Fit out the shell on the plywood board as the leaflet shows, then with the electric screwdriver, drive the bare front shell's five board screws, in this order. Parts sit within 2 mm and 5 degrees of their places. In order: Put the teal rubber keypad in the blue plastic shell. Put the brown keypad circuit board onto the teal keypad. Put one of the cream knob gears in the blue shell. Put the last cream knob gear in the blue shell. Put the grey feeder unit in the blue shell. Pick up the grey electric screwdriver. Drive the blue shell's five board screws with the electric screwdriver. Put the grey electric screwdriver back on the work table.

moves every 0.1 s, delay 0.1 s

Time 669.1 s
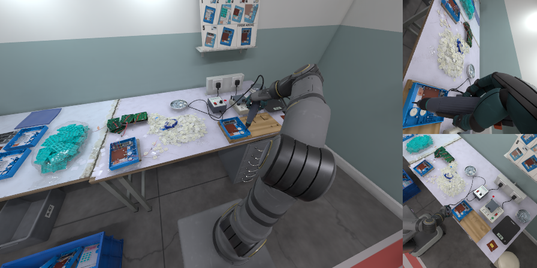C545 R561583374515589542408497539030t513515605i520558605m505558605e540549280 E483545

hold
hold
hold
hold
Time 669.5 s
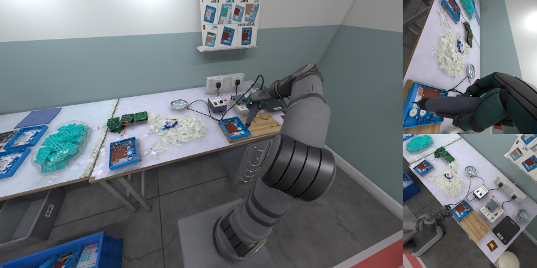C545 R561583374515589542408497540030t513515605i520558605m505558605e540549279 E483545

R489500499496502504500
R478501497492504508500
R463503495487507514500
R454505494484509517500t502530491
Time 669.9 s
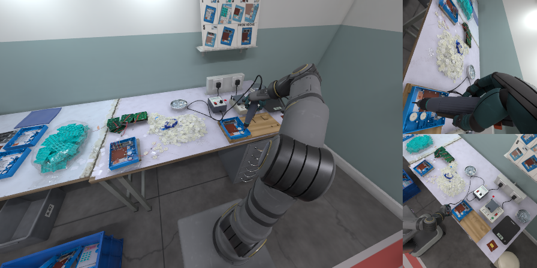C545 R554583375512591539409495540030t513515605i520558605m505558605e537548281 E483545

R448506493481511520500
R447506492480511521500
R447506492480511521500
R447507492481511521500
